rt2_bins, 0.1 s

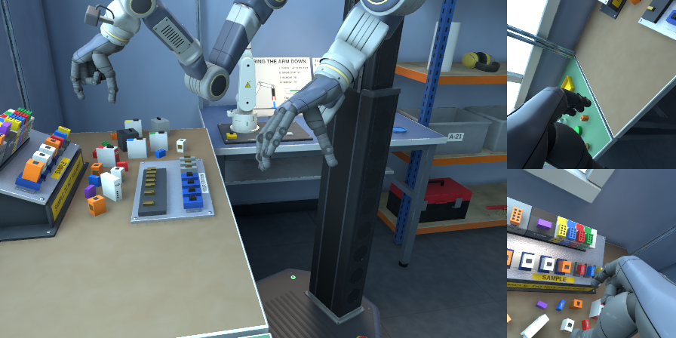R 564 -163 1044, 1 0 -100, 64 -76 0, 43, tips 15 7 124, 15 87 126, 6 44 74, -10 40 66, -21 39 60. L 343 280 1003, 15 36 -92, -92 39 0, 96, tips 15 12 123, 21 -106 124, 4 -106 125, -13 -107 122, -28 -104 102. Base. Camera 727 728 1244, -50 -76 -40, -84 54 3

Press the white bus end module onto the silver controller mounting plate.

0 128 132 120 128 128 114 140 128 128 128 128 128 128 128 128 128 128 128 128 128 128 128 128 128 128 128 128 128 0 128 128 128 128 128 128 128 128 128 128 128 128 128 128 128 128 128 128
